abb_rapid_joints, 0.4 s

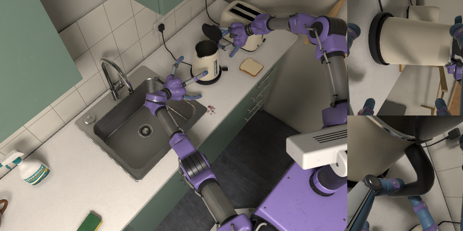R joints -58 138 66 -121 -45 -10, 785 -532 144, 69 39 -61, 55 -83 9, 16, tips 0 -16 178, 124 0 174, 0 20 180, -128 0 171. L joints 61 -20 23 -139 82 -66, 744 -257 127, 4 -96 -28, 72 -17 68, 195, tips 0 110 179, 110 0 179, 0 -110 179, -110 0 179. Camera 115 409 1262, 40 -33 -85, -72 -70 -7
T_ROB_R: MoveAbsJ [-58.0,138.3,65.5,-120.6,-45.4,-10.2], vmax, fine, tool0;
T_ROB_R: g_MoveTo 16.5;
T_ROB_R: Set_thumb [0.0,-15.7,177.9];
T_ROB_R: Set_index [123.6,0.0,173.7];
T_ROB_R: Set_middle [0.1,20.3,179.9];
T_ROB_R: Set_ring [-128.4,0.0,171.2];
T_ROB_L: MoveAbsJ [60.8,-20.1,23.3,-139.0,81.5,-66.4], vmax, fine, tool0;
T_ROB_L: g_MoveTo 195.4;
T_ROB_L: Set_thumb [0.0,109.8,178.8];
T_ROB_L: Set_index [109.8,0.0,178.8];
T_ROB_L: Set_middle [0.0,-109.8,178.8];
T_ROB_L: Set_ring [-109.8,0.0,178.8];

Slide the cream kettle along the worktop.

T_ROB_R: MoveAbsJ [-52.8,139.6,76.7,-119.7,-37.0,-16.7], vmax, fine, tool0;
T_ROB_R: g_MoveTo 1.5;
T_ROB_R: Set_thumb [0.0,2.1,166.0];
T_ROB_R: Set_index [118.5,0.0,176.2];
T_ROB_R: Set_middle [0.7,-11.9,159.8];
T_ROB_R: Set_ring [-123.3,0.0,174.3];
T_ROB_L: Set_ring [-109.9,0.0,178.8];
